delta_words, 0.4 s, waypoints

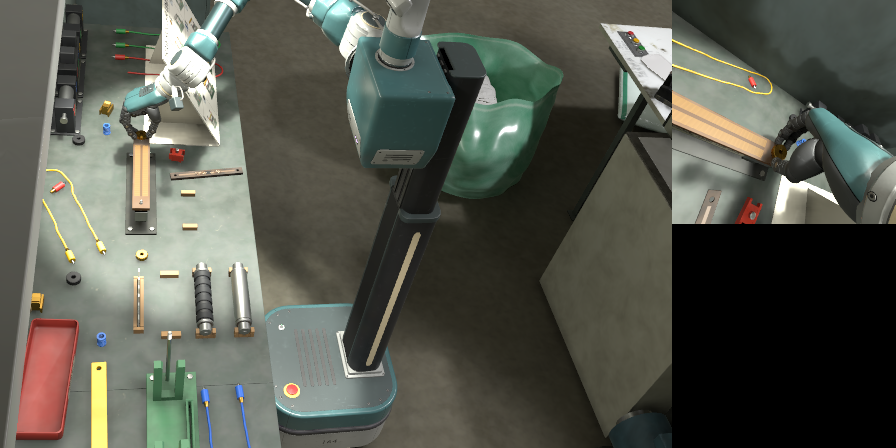R -236 1292 1460, 0 100 1, -100 0 -5, 18, tips 16 28 124, 24 60 125, 6 60 125, -10 43 56, -22 42 51. Base. Camera 1389, 13 72 69, 98 -18 0

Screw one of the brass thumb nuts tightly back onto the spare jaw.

R down 1 away 1 cw 12 close 14t500518495i499493498m500491496r500499500l501500500 B500500500
